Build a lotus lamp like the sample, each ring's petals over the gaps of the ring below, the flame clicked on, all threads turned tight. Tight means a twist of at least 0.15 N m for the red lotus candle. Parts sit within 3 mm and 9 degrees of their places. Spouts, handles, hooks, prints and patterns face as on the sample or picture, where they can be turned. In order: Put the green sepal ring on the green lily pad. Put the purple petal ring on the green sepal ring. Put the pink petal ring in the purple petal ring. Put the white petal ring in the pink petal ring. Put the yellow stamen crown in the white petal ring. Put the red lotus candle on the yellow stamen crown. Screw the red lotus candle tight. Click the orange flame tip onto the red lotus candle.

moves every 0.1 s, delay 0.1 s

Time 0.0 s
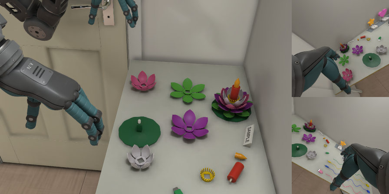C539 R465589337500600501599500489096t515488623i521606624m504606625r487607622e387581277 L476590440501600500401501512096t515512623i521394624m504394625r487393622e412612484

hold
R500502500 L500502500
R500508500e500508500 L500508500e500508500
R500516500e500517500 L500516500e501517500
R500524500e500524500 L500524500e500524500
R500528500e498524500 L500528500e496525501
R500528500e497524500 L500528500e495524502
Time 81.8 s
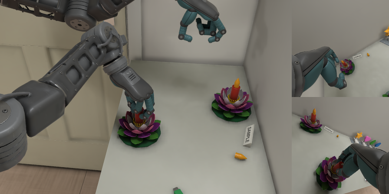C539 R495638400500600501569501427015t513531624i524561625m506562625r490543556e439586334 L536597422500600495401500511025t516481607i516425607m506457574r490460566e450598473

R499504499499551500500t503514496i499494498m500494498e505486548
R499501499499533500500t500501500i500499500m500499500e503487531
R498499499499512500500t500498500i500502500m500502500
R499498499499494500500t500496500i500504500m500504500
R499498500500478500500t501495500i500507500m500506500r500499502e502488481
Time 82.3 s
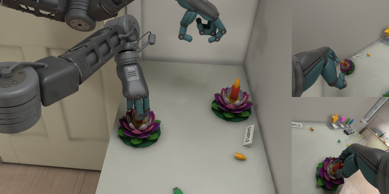C539 R495638399501600500534500406022t513527624i524564625m506565625r490543556e440582346 L535597422500600495401500511025t516481607i516425607m506457574r490460566e450598473

R500499500500461500500t501496500i499506500m500505500r500499505e502480467
R500500499500449501500t502498500r500498508
R500501499500443501500i500501500m500501500r500498506
R500500499500443500500r500499505
R500500500500443500500
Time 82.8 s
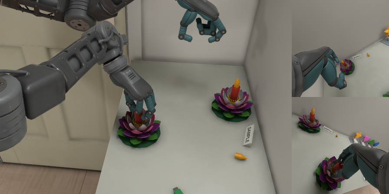C539 R495638399500600499595500467029t515524624i524569625m506569625r490540565e439575325 L535597422500600495401500511025t516481607i516425607m506457574r490460566e450598473

R500500500501443500500r500500502e486493453
R500500499501443501500
R500499499501446500500
R501498500501452500500e490497478
R501500500501456500500
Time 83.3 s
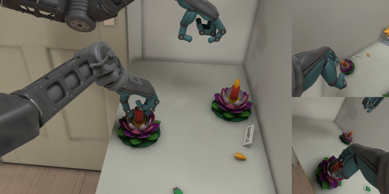C539 R494638399500600499587501549029t515524624i524569625m506569625r490540566e433572307 L535597422500600495401500511025t516481607i516425607m506457574r490460566e450599473

R502499500501460500500
R502500499501462500500
R501499500500463500500
R501501500500461500500
R500500501500459500500e504532517
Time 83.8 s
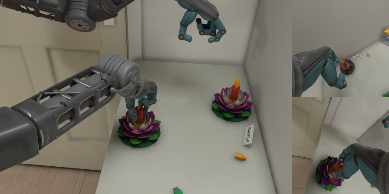C539 R495638399500600500532500595029t515524624i524569625m506569625r490540566e432577306 L535597422500600495401500511025t516481607i516425607m506457574r490460566e450599473

R501500500500458500500t500503500i500497500m500496500e505538525
R500501501500464500500t500510500i500495500m500495500
R500501501500473500500m500495500
R501499500500484500500t500504500i500495500m500495500
Rt500497500i500495500m500499500
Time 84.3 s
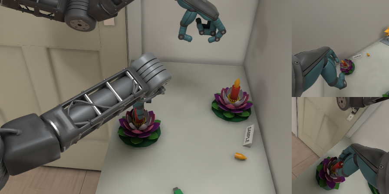C539 R495638399499600500485500599019t515530625i524564626m506564626r490540566e435587317 L536597422500600495401500511025t516481607i516425607m506457574r490460566e450598473

Rt501507498i499497499m500496498
Rt502518495i498494498m499493497r500500497
Rt502522493i498493497m499492497
Rt501518494m500493497r500500497
R500500500i499491497m500492497r500500497
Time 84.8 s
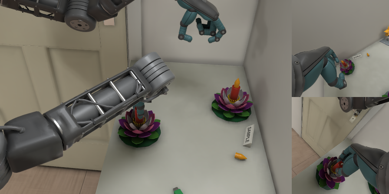C539 R495638399500600500485500599016t515532624i524564625m506563625r490540563e435587318 L535597422500600495401500511025t516481607i516425607m506457574r490460566e450598473

R500503500500506500500t501517494r500500497
R500506500500513500500t501518494r500500497
R500507499499525500500t502520493i498491497m500491496r500501497
R500506499499535500500t502522492i498490497m500490496
R499506499500542500500t502523492i498489497m500489496r500501498
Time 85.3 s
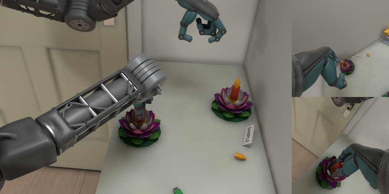C539 R495638399500600500522501598015t515532624i524563625m506563625r490541558e433587311 L535597422500600495401500511025t516481607i516425607m506457574r490460566e450598473

R499506499500543500500t502523491r500501498
R499506499500542500500e494496487
R500506500500542500500r500501499
R499506499500543500500
R499506499499545500500
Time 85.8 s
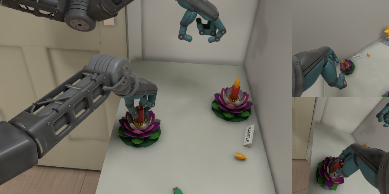C539 R495638399500600501577500564015t514532624i525562625m507563625r490542556e430584305 L535597422500600495401500511025t516481607i516425607m506457574r490460566e450598473

R500506499499548500500
R500506499499554500500e512507528
R500506499499558500500e514508537
R500506499499561500500e515509547
R500505499499561500500e513511553
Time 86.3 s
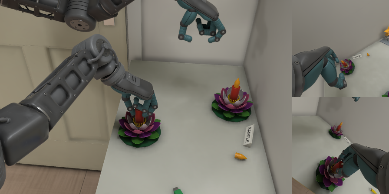C539 R495638400500600501595500469015t513532624i524562625m507562625r490542556e436587319 L536597422500600495401500511025t516481607i516425607m506457574r490460566e450598473

R500505499499561500500t504524492m499490496r500501499e509512555
R500506499499560501500e508503557
R499506499499560501500e508487556
R499504499499550500500t503512496i499495498m500495498e506479545
R499501499499531500500t501500500i501500500m501500500r500499501e503484528
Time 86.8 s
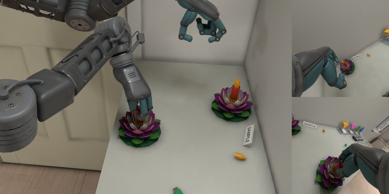C539 R495638400500600501536500407015t513532624i524562625m506563625r490543555e440585345 L536597422500600495401501511025t516481607i516425607m506457574r490460566e450598473

R499499499499510500500t500498500i500502500m500502500e501489509
R499498499499493500500t500496500i500504500m500504500e502489495
R499498499500476500500t501495500i499506500m500505500r500499502
R500499499500459501500i499505500r500499505e501486463
R500500499500448500500t502498500r500498506
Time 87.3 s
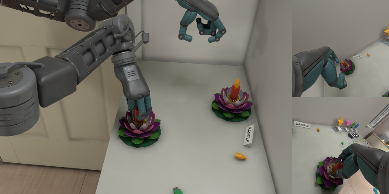C539 R495638400500600500562500421028t514525624i524568625m507568625r490541560e441579340 L535597422500600495401500511025t516481607i516425607m506457574r490460566e450598473

R500500499500443500500r500499506
R500500499500443500500r500499505
R500500499500443500500
R500500499500443501500
R500500499500443501500e485497460
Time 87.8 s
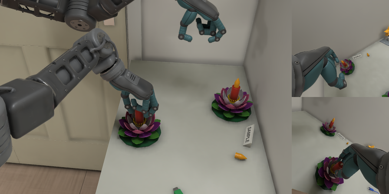C539 R495638399500600499600500499029t515525624i524569625m507569625r490540565e436575315 L535597422500600495401500511025t516481607i516425607m506457574r490460566e450598473

R501500500501446500500
R501500500501452500500e490495478
R501500500501457501500
R502499500501460501500
R502500500501462500500
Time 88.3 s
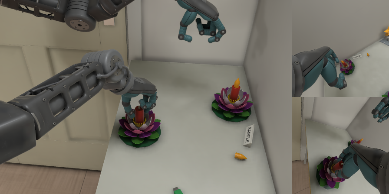C539 R495638399499600499564501577029t515525624i524569625m507569625r490540566e432574305 L535597422500600495401500511025t516481607i516425607m506457574r490460566e450598473

R501500500501462500500
R500501500500460500500
R500500501500458500500e504532519
R501500501500459500500t500505500i500495500m500495500e505537527
R500501500500466500500t500509500i500490500
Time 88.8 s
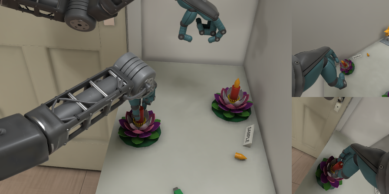C539 R495638399500600500508500600027t515526624i524568625m507568625r490540566e433586312 L536597422500600495401501511025t516481607i516425607m506457574r490460566e450598473

R501500500500475500500t500504500i500493500m500495500
R501499499500486500500t500498500i500496500m500495500
Rt500504499i499498499m500498499
Rt501515496i499494498m499495498r500501498
R500500500t502523492i498492497m499493496r500500497
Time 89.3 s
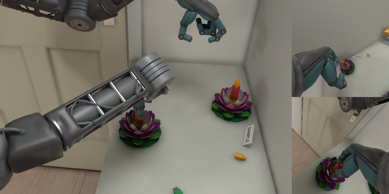C539 R495638399499600500485500599018t515530624i524562625m506563625r490540565e435588318 L535597422500600495401500511025t516481607i516425607m506457574r490460566e450598473

Rt502521493r500500497
R500502501500504500500i498490497m500491497r500500497
R500505500500510500500t501515496i499491498m500493498r500500497
R500507500500521499500r500500497
R501506499499534499500t501518494i498491497m500492497r500500497
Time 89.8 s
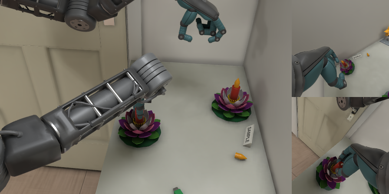C539 R495638399500600500499500600016t515531624i524562625m506562625r490540560e434589314 L535597422500600495401500511025t516481607i516425607m506457574r490460566e450598473

R501506499499542500500t501522492i498490496m500491496r500501497
R501506499500545500500t501523492i498489496
R501506499500544500500r500501498
R501506498500543500500r500501499
R501506498500544500500
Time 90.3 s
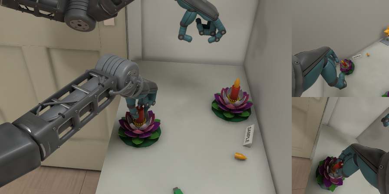C539 R495638399499600500565500576015t515531624i524561625m506562624r490542556e430585305 L535597422500600495401500511025t516481607i516425607m506457574r490460566e450598473

R501506498500545500500r499501499
R501506498499548500500
R501506498499553500500
R501506498499558500500
R501506497499561499500
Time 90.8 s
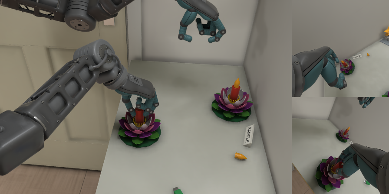C539 R495638400499600501600501502015t514531624i524561625m506562624r489543556e434588314 L535597422500600495401500511025t516481607i516425607m506457574r490460566e450598473

R501505497499561499500e513510551
R501505497499561500500e510509554
R500506497499561500500e509502557
R500506497498561501500t505524492i498491497e508488556
R499504497498551500500t503513496i499495498m500495498e507479546
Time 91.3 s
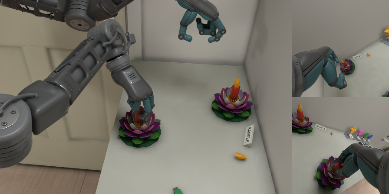C539 R496638400500600501553501415015t513531624i524560625m506562624r489543555e439588340 L536597422500600495401500511025t516481607i516425607m506457574r490460566e450598473

R499501497498533500500t501501500i500499500m500499500e503483528
R499499497499512500500t500498500i500502500m500502500e502488510
R499498498499495500500t500496500i500504500m500504500e502487495
R500498499500478500500t501496500i500507500m500505500r500499502e503480480
R500499500500460500500i499507500m500504500r500499505e503477467
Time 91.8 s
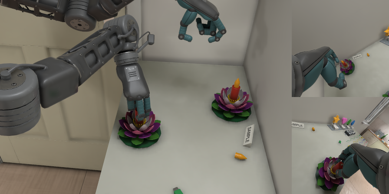C539 R496638399501600500539500408024t513526624i525565625m506566625r489542556e441580344 L535597422500600495401500511025t516481607i516425607m506457574r490460566e450598473

R500500500500448501500t502498500i499504500r500499506
R499501500500444500500r501499506
R499500499500443500500t501500500r501499505
R499500499500443500500i500500501m500501501r501499504
R500499499501443501500e486495454
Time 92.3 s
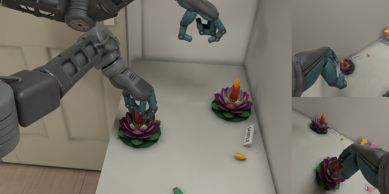C539 R495638399500600499597500477029t515525624i524569625m506568625r490540565e438574320 L535597422500600495401500511025t516481607i516425607m506457574r490460566e450598473

R501500500501443501500r500500501
R501500500501446500500e486496467
R501500500501452500500
R501499500501457500500
R502500500501460500500
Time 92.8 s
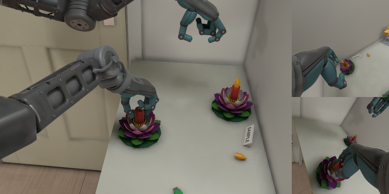C539 R495638399500600499579501561029t515525624i524569626m506569626r490540566e432572306 L535597422500600495401501511025t516481607i516425607m506457574r490460566e450598473

R502500500501462500500
R501500499500463500500
R501500500500461500500
R500500500500459500500e505530517
R501500501500458500500t500503501i500495500m500496500e505538525
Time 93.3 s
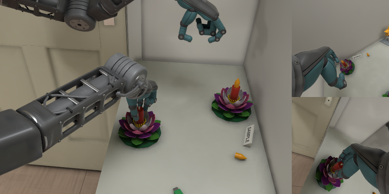C539 R496638399500600500525500597029t515525624i524569626m506569626r490540566e433580308 L535597422500600495401500511025t516481607i516425607m506457574r490460566e450598473

R500501500500464500500t500510501i500494500m500494500
R500501501500473500500t500505500i500494500m500494500
R501499500500484500500t500504500i500494500m500494500
Rt501509497i500496498m500497498
Rt501519494i499492497m499494497r500500497
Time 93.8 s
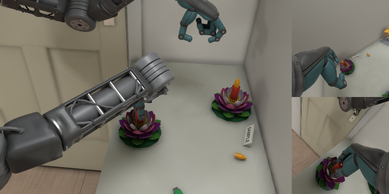C539 R496638399499600500485500599018t515529625i524562626m507562626r490540566e435587318 L536597422500600495401500511025t516481607i516425607m506457574r490460566e450598473

Rt502527490i498489496m499491495
Ri498488496m499489495r500500497
Ri498487496r500500497
hold
R501500499r500500497
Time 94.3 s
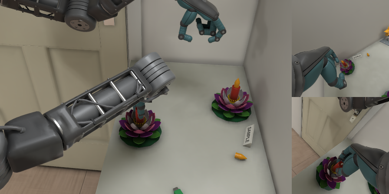C539 R496638399500600500485500599015t515532624i525562625m506563625r490540561e435587318 L535597422500600495401500511025t516481607i516425607m506457574r490460566e450598473

hold
Rr500501497
R500499500
hold
Rt503524491r499501498
